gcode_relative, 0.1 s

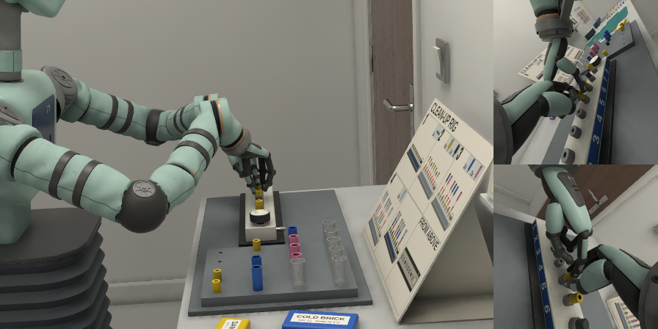R 539 7 81, 5 5 -100, 77 64 7, 10, tips 12 28 105, 20 50 106, 5 50 105. L 518 53 78, 18 -23 -96, -62 73 -29, 0, tips 28 -65 80, 25 -86 104, 5 -34 53. Base. Camera 549 -1659 576, -2 97 -26, 100 0 -7

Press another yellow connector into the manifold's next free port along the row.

T1 G91 G1 X0.0 Y0.0 Z0.0 A0.0 B0.0 C0.0 S18.9
T1 M100 (thumb) 0.1 -5.0 0.1
T1 M100 (index) 0.1 4.7 0.0
T1 M100 (middle) 0.0 3.3 0.0
T2 G91 G1 X-1.9 Y2.2 Z5.2
T2 M100 (index) -0.1 2.0 -0.1
